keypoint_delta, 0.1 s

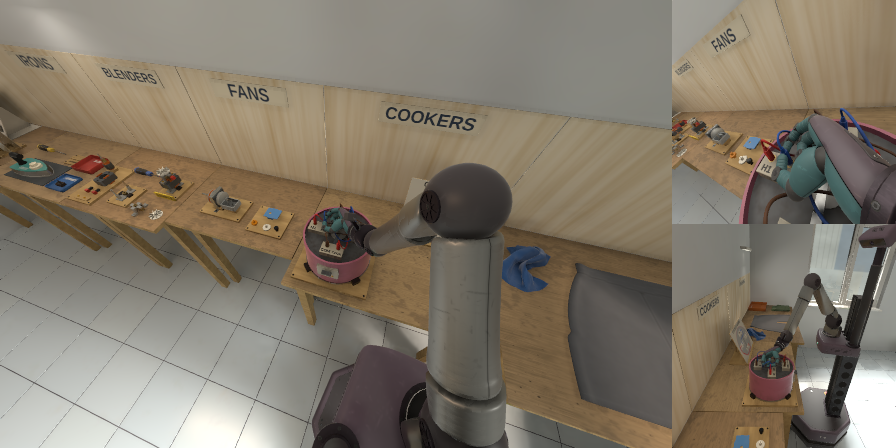R -46 612 491, -84 52 15, 16 -3 99, 0, tips 21 37 104, 19 56 108, 6 45 63, -10 43 56, -22 42 51. Base. Camera 796, 0 78 62, 100 0 0

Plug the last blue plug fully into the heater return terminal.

R500510498501501498501501498t501524485i506475480m500500500r500499500l500500500 B500500500
